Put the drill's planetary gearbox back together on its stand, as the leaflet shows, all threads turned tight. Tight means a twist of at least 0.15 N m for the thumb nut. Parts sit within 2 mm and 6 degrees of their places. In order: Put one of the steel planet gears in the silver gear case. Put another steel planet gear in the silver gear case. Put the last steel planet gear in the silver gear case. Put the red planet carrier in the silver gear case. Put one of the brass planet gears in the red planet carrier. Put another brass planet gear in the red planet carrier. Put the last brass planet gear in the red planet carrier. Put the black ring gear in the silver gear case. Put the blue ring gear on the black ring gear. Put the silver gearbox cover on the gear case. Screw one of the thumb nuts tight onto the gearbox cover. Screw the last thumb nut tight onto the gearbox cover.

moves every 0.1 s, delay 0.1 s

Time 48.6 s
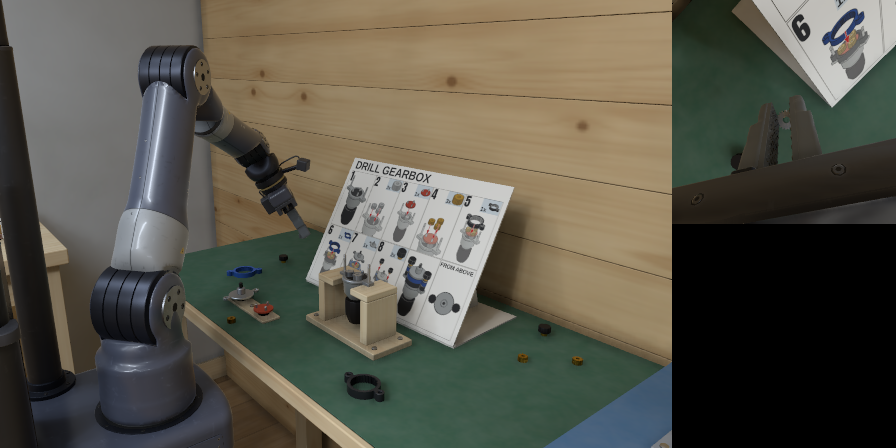C516 R481598568549586510519501402013e434509493

R510481453499494500500
R514481452499495499500
R516483452500496500500
R518484452500496500500
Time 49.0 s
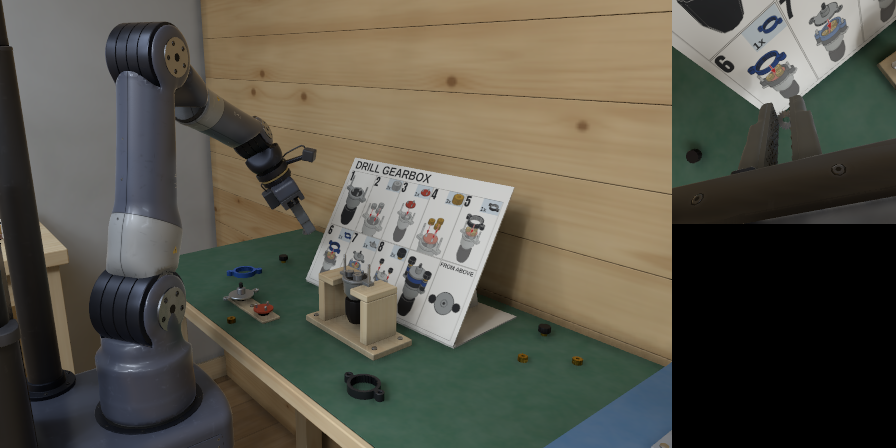C516 R487589545548587515529501404013e430500466

R520486453
R521487454500499500500
R523488453
R524489454
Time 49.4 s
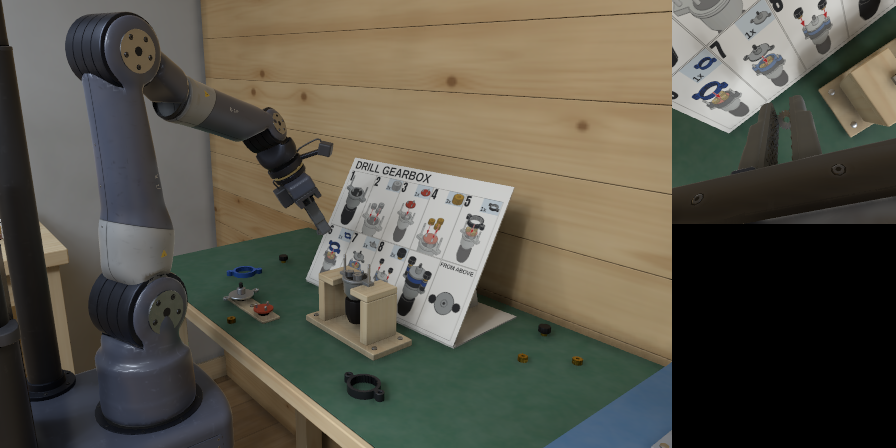C516 R494584527547587517532501405013e425499454

R525490455
R526492456499501499500
R527496459
R525501465499502500500
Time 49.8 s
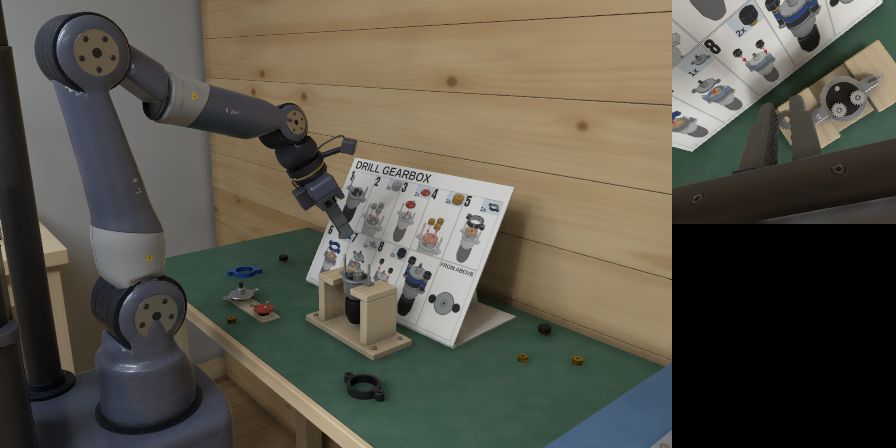C516 R507580505547587516531501405013e417499447

R518508476
R511514486
R505519493
R502520498
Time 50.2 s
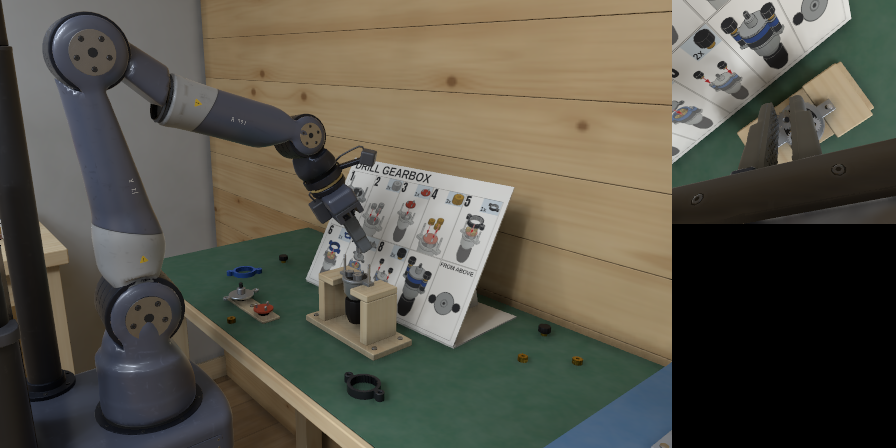C516 R512586498547587515530500405013e419499450

R501516500
R500510500
R499504500
hold
